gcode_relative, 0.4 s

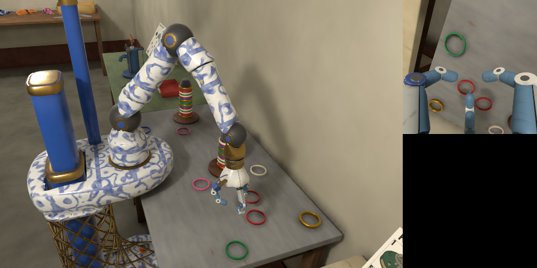R 347 -326 112, 0 -16 -99, 2 99 -16, 48, tips 0 -32 132, 27 16 132, -28 16 132. Base. Camera -9 -990 837, 29 80 -52, 95 -33 2

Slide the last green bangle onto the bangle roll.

G91 G1 X-18.5 Y-55.3 Z-54.9 A-0.2 B0.2 C0.0 S48.6
